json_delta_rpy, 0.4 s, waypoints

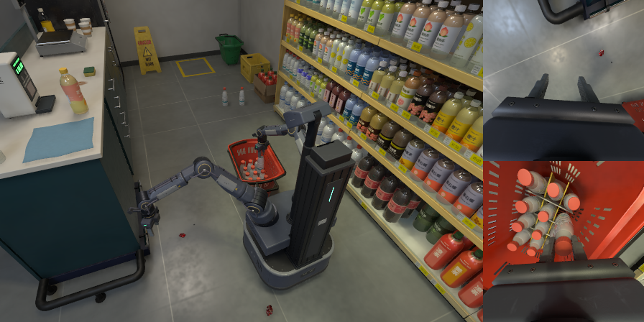R 631 -143 340, 0 0 -100, 36 -93 0, 30. L 185 732 482, 0 1 -100, 86 -51 -1, 58. Base. Camera -746 659 1664, 68 -31 -66, -42 -91 0

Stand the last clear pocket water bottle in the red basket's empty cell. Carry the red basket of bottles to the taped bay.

{"right": {"position": {"x": -0.2, "y": -0.8, "z": -71.0}, "rotation": {"roll": -0.1, "pitch": 0.0, "yaw": 0.0}, "grip": 0.22}, "left": {"position": {"x": -0.2, "y": 0.1, "z": 0.1}, "grip": 0.54}}
